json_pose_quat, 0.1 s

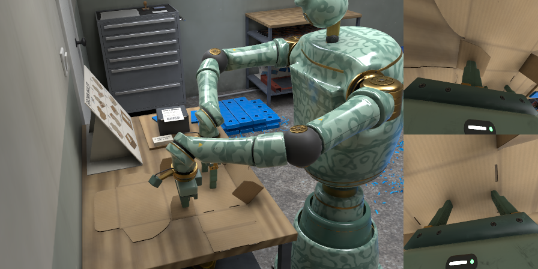R 500 17 15, 6 0 -100, 0 -100 0, 90. L 607 155 36, 0 -25 -97, -1 -97 25, 0. Base. Camera 758 1082 736, -20 -87 -46, -97 25 -6
{"right": {"position": [0.500, 0.017, 0.015], "rotation": [0.001, -0.999, 0.000, -0.032], "gripper": 0.090}, "left": {"position": [0.607, 0.155, 0.036], "rotation": [0.127, 0.992, -0.006, 0.003], "gripper": 0.000}, "base": [0.000, 0.000, 0.000]}

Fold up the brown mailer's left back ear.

{"right": {"position": [0.499, 0.016, 0.003], "rotation": [0.004, -1.000, -0.005, -0.030]}, "left": {"position": [0.608, 0.143, 0.019], "rotation": [0.093, 0.996, -0.006, 0.002]}}
